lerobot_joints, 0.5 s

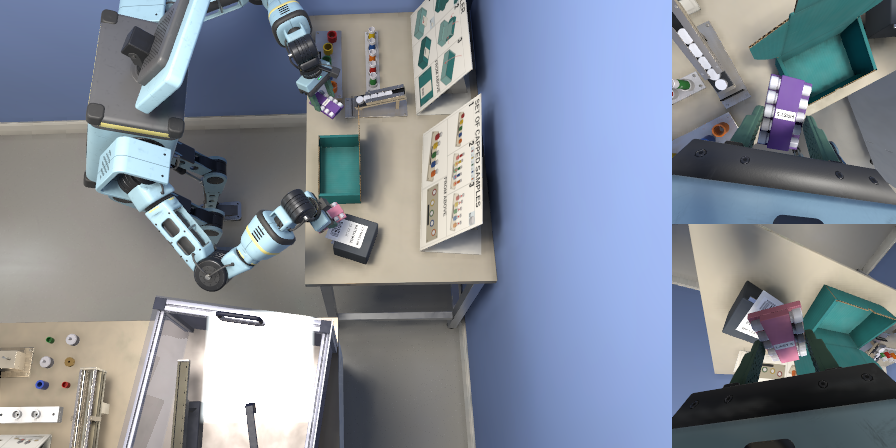R joints 73 48 -31 102 68 -96 2, 560 -313 979, 32 23 -92, -53 84 2, 56. L joints 115 29 -85 97 -96 77 29, 554 70 1002, 23 -23 -94, -64 -77 3, 56. Torso joints 431. Base. Camera 656 -1003 2686, -4 36 -93, 100 -1 -5
{"right_j1.pos": 73.3, "right_j2.pos": 48.3, "right_j3.pos": -30.8, "right_j4.pos": 101.9, "right_j5.pos": 67.7, "right_j6.pos": -95.6, "right_j7.pos": 2.0, "right_grip.pos": 51, "left_j1.pos": 114.7, "left_j2.pos": 29.4, "left_j3.pos": -85.1, "left_j4.pos": 96.9, "left_j5.pos": -96.2, "left_j6.pos": 77.3, "left_j7.pos": 28.8, "left_grip.pos": 51, "t1.pos": 430.5, "forward.pos": 0.0, "left.pos": 0.0, "turn_left.pos": 0.0}

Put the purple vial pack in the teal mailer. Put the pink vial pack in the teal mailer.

{"right_j1.pos": 72.4, "right_j2.pos": 40.7, "right_j3.pos": -36.0, "right_j4.pos": 102.5, "right_j5.pos": 52.4, "right_j6.pos": -95.8, "right_j7.pos": 25.5, "right_grip.pos": 44, "left_j1.pos": 112.4, "left_j2.pos": 16.6, "left_j3.pos": -89.3, "left_j4.pos": 88.7, "left_j5.pos": -107.1, "left_j6.pos": 77.7, "left_j7.pos": 54.2, "left_grip.pos": 44, "t1.pos": 430.5, "forward.pos": 0.1, "left.pos": 0.0, "turn_left.pos": 0.0}
